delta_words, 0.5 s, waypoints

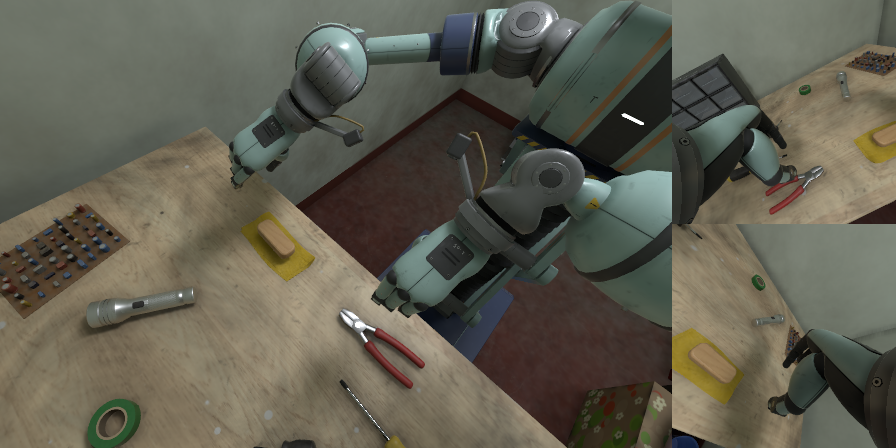R -106 422 380, -28 91 29, -74 -1 -67, 34, tips 15 13 124, 15 80 125, 6 44 74, -10 40 66. L 113 394 167, -13 98 13, 70 0 71, 18, tips 15 -24 124, 15 -70 125, 6 -44 74, -10 -40 66. Camera 583, 8 83 56, 100 -9 0

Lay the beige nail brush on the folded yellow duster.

R left 2 up 4 away 3 tipaway 0 open 1t500500500i500500500m500500500r500500500 L right 0 open 1t500500500i499501500m500500500r500500500
